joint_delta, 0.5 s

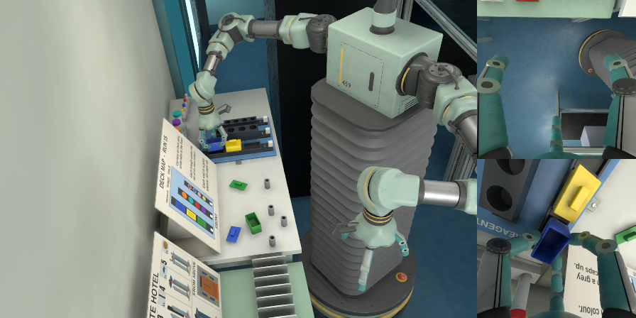R joints 75 72 -101 101 106 -75 -8, 409 -424 79, 0 9 -100, 51 85 8, 41, tips 0 -34 147, 23 14 146, -22 13 145. L joints 83 65 -75 105 -133 124 -93, 455 382 270, 0 0 -100, 0 -100 0, 142, tips 0 82 147, 71 -41 147, -71 -41 147. Torso joints 511. Base. Camera 962 723 1136, -36 -64 -67, -81 57 -11

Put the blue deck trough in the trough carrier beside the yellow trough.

R498490497507484494510485t500512496i498490498m500493499 B500500500
